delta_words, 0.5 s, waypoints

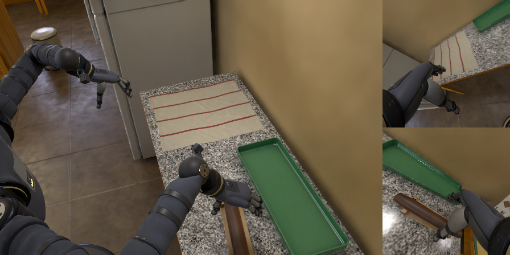R 59 797 550, 0 100 0, 99 0 12, 96, tips 15 -12 123, 21 106 124, 4 106 125, -13 107 122, -28 104 102. L -332 696 965, 0 100 0, -86 0 -51, 96, tips 15 12 123, 21 -106 124, 4 -106 125, -13 -107 122, -28 -104 102. Base. Camera 1723, -5 66 75, 100 8 0

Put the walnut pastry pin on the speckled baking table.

R right 4 down 5 near 6 tipaway 0t500500500 L right 0
